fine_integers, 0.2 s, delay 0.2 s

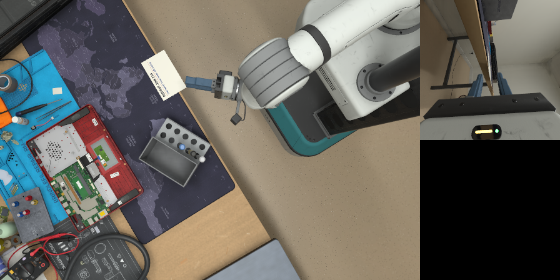R 189 501 4, 65 76 -1, 0 1 100, 32. Camera -31 573 933, 6 -4 -100, -52 -85 0
18901,50069,359,6691,18158,18028,3172

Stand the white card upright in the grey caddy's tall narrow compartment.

19756,52084,321,6666,18107,17951,3172
